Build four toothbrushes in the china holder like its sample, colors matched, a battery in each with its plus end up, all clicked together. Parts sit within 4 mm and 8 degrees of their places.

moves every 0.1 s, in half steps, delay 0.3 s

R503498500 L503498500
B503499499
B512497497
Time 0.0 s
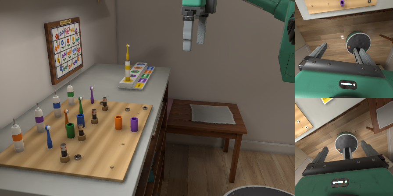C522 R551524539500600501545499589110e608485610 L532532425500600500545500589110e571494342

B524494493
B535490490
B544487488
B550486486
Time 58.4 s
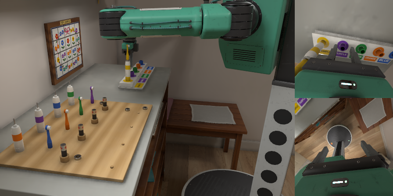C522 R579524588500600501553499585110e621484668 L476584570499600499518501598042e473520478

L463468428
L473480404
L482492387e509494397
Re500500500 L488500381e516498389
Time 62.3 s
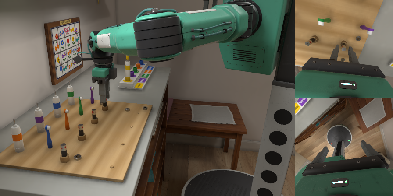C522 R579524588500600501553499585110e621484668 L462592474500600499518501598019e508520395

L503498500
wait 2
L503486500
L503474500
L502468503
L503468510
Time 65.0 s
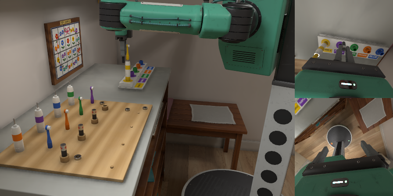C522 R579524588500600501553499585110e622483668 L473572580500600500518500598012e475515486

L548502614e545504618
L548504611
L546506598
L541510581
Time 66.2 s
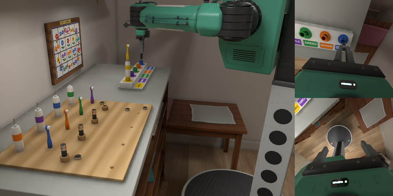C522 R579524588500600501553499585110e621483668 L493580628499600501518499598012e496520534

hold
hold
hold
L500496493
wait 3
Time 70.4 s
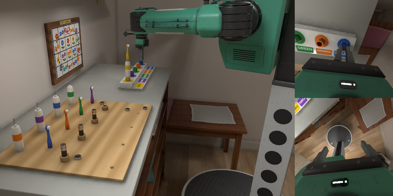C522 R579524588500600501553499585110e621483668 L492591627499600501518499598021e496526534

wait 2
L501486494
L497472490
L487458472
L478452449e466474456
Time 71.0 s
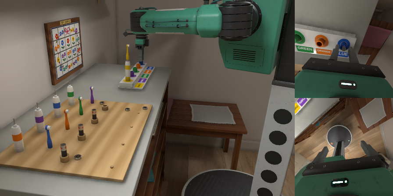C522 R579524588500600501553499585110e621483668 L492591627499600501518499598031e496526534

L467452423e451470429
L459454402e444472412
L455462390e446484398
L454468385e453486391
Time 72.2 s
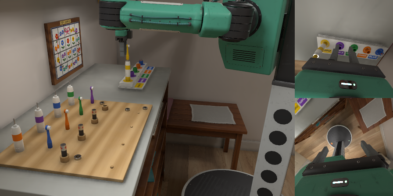C522 R579524588500600501553499585110e622484668 L469572566499600501518499598031e473514473

L483502374
L486502375
L490506374497500500500
L491506375
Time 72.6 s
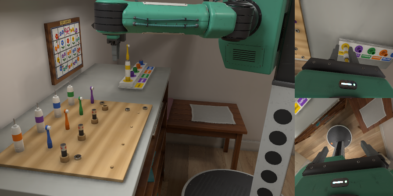C522 R579523588500600501553499585110e622483668 L464571539500600501518499598031e476514446

L493506374
L493506374
L493508374
L494510376
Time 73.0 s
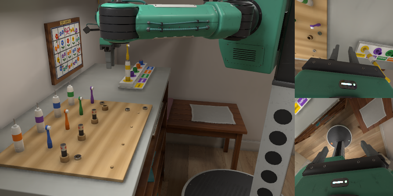C522 R579524588500600501553499585110e622483668 L461573511500600500518500598031e486516421

L494510376
L493510377498500501500
L494514379
L493516381
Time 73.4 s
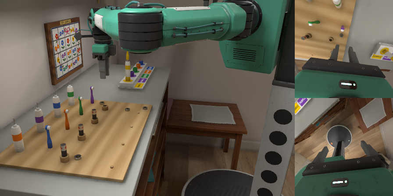C522 R579524588500600501553499585110e622483668 L460575483500600500518500598031e502518400

L494518393e563506454
L496520409e551508465
L497522431e536504479
Re498502501 L498524452e522502486
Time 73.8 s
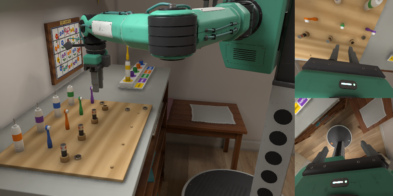C522 R579524588500600501553499585110e622483668 L458580457500600500518500598031e518518387

L500526476
L503520493
L503512500
hold
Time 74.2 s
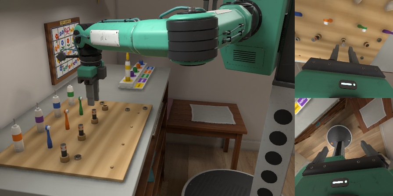C522 R579524588500600501553499585110e622484668 L457585446500600500518500598031e524519383

hold
hold
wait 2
L505496504
L506496505
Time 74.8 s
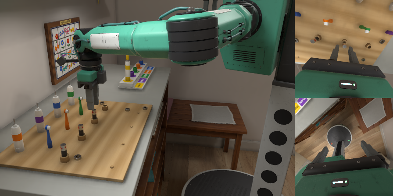C522 R579524588500600501553499585110e622484668 L457587446500600500518500598031e524519383

hold
hold
hold
L501504502
L501510502
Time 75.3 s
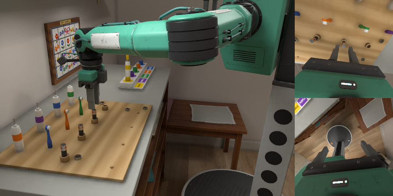C522 R579524588500600501553499585110e622484668 L457587447500600500518501598031e524519383

L503516500
L503520500
L504516502
L504510502
L503504500
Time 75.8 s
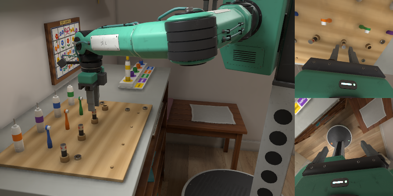C522 R579524588500600501553499585110e622484668 L457590447500600499518501598031e523519383

hold
hold
L503498500500500500469
hold
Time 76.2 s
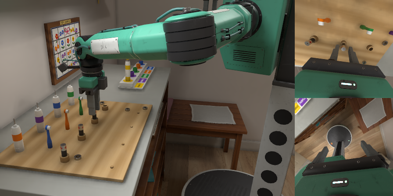C522 R579524588500600501553499585110e622484668 L457593447500600499518501598031e523519384

hold
hold
L503496500
hold
hold
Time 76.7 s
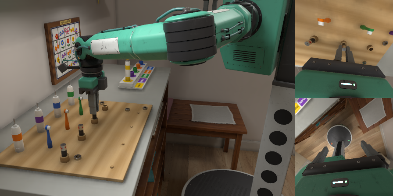C522 R579524588500600501553499585110e622484668 L457592447500600499518501598012e523519384

hold
L503486500
L503474500
L505470504
L507470510
L512470526
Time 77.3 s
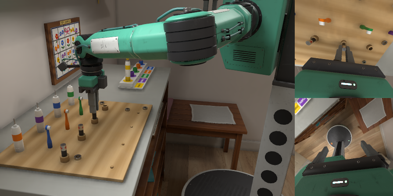C522 R579524588500600501553499585110e622484668 L457590447500600500518500598012e524519383

L517470544
L525466568
L533462587
L538462601
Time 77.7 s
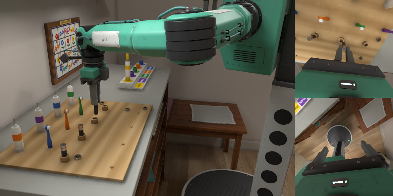C522 R579524588500600501553499585110e622484668 L459584452500600500518500598012e522519384

L541462608e435494547
Re500496500 L542464613e429488559
L543468614e425490567
L542472613e426490575
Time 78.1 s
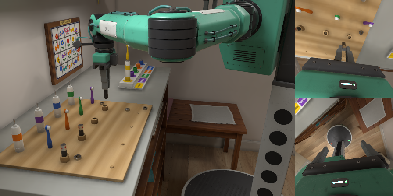C522 R579524588500600501553499585110e621484668 L467576473500600499518501598012e511518392

L542476616e425490584
L542482616e428486592
L543486617
L538490618503500500500
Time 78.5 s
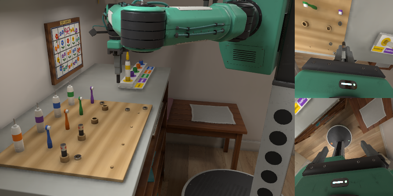C522 R579524588500600501553499585110e622483668 L475570499500600499518501598012e495516408

L537496619
L535498617
L532500620e459492621
L528502621e469492624
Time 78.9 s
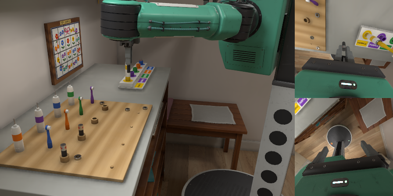C522 R579524588500600501553499585110e622483668 L483569525499600500518500598012e481514432

L523504621503500500500e478500627
L518506620e487502623
L512506619
L508504620
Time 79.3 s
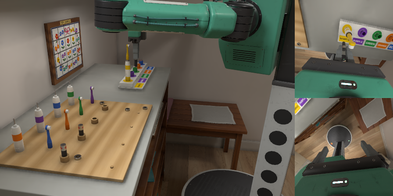C522 R579524588500600501553499585110e622483668 L489569552500600500518500598012e474513460

L505502623
L499508619
L494510615503500500500e526504612
L493512603
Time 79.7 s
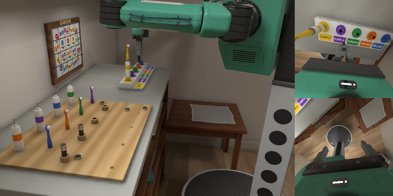C522 R579524588500600501553499585110e622483668 L491571579500600500518500598012e475513487

L492514587
L491520563
L490526541
L493526517
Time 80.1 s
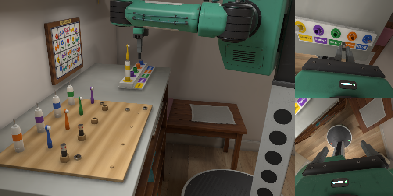C522 R579524588500600501553499585110e622484668 L491574602500600501518499598012e481515509

L497520502
L499510498
hold
hold
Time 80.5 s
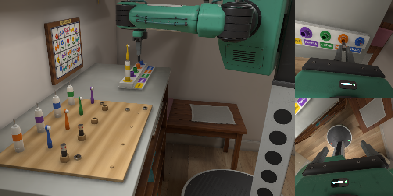C522 R579524588500600501553499585110e622484668 L489579608499600501518499598012e483519514

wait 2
L499498496
L500498493
L499498491
hold
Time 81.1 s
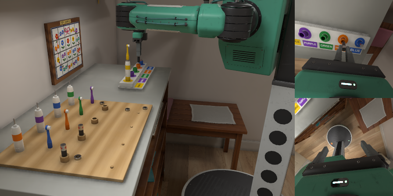C522 R579524588500600501553499585110e622484668 L489580608499600501518499598012e483519515

L500498497
hold
hold
hold
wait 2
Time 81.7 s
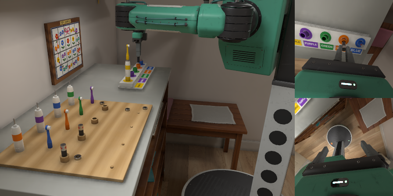C522 R579524588500600501553499585110e622484668 L489580608499600501518499598012e483519514

hold
L500502497
L500504497
L500508497
L500508497
L500510497
L500508497
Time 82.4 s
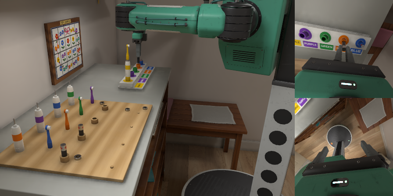C522 R579524588500600501553499585110e622484668 L489581608499600501518499598012e483520514

L500508497
L500510497
L500510497
L502510499
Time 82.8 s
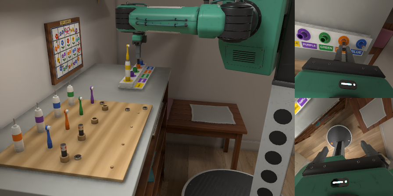C522 R579524588500600501553499585110e622484668 L489584608499600501518499598012e483521514

L502510499
L500508497
L500508497
L502508496
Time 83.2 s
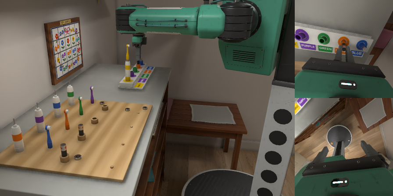C522 R579524588500600501553499585110e622484668 L489586608499600501518499598012e483523514

L502508496e502500503
L500508497
L500510497
L500512497
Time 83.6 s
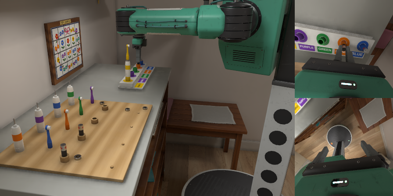C522 R579524588500600501553499585110e622483668 L489589608499600501518499598012e483523514

L500508497
L502506499
L500504497
L500500497
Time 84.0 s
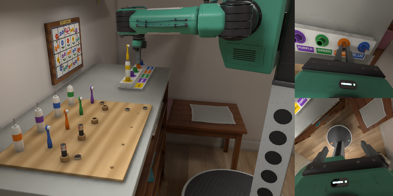C522 R579524588500600501553499585110e622483668 L489591608499600501518499598012e484524514

hold
hold
L500498497500500500519
hold
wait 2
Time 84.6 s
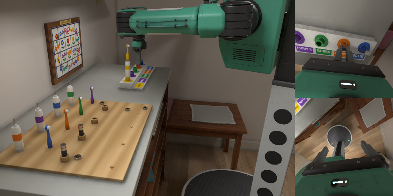C522 R579524588500600501553499585110e622483668 L489592608499600501518499598012e484525514

hold
hold
L502486496
L501472492
L503456473
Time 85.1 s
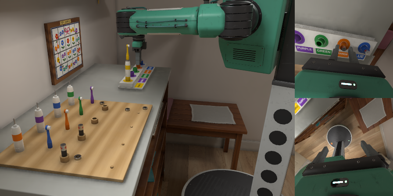C522 R579524588500600501553499585110e622483668 L489592608499600501518499598031e484525514

L506446454
L505444425e472468434
L506446402e470466413
L506454385e471474398
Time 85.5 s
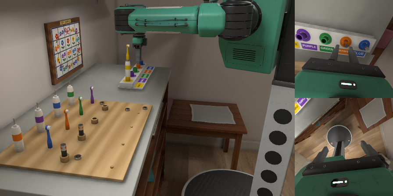C522 R579524588500600500553499585110e622483668 L489584603499600501518499598031e481521509

L505460378e476484392
L503468377e482488387
L500476377e491486388
L496482375497500500500
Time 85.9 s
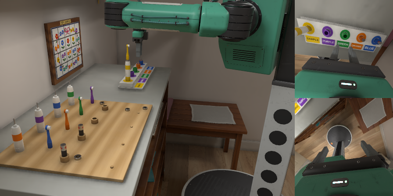C522 R579524588500600500553499585110e622483668 L490573580499600502518498598031e475514487

L492486373
L487490373
L483494374
L480500376e532502381
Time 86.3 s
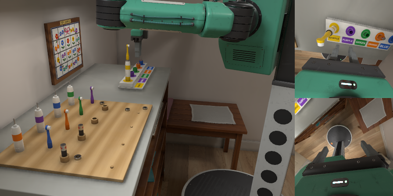C522 R579524588500600500553499585110e622483668 L489569553499600502518499598031e474512460

L475504377497500500500e541502382
L471506378e549510383
L469508379e557514387
L468510380e564510397
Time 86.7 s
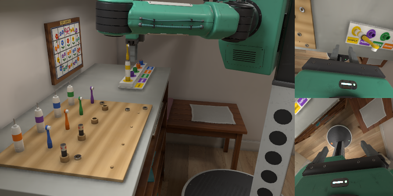C522 R579524588500600501553499585110e622483668 L485569526499600501518499598031e481513432

L466512381497500500500
L466512384
L464512385
L463512384
